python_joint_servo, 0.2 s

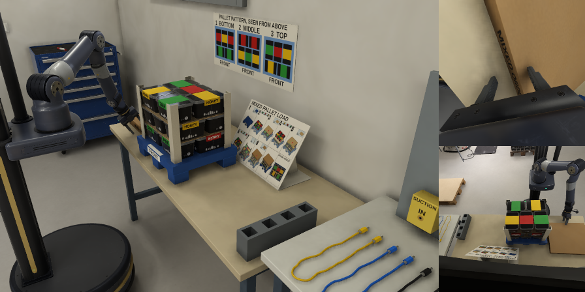R joints -42 73 84 86 -18 39, 496 305 39, 49 3 -87, 87 5 49, 68. Torso joints 588. Base. Camera 11 -1602 841, 42 79 -44, 88 -48 -2
arm.servo_j([-0.737, 1.281, 1.467, 1.507, -0.310, 0.682])
arm.gripper.move(0.068)
torso.move(0.588)
base.move(0.000, 0.000, 0.000)

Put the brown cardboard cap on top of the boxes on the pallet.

arm.servo_j([-0.787, 1.267, 1.559, 1.375, -0.325, 0.874])
arm.gripper.move(0.066)
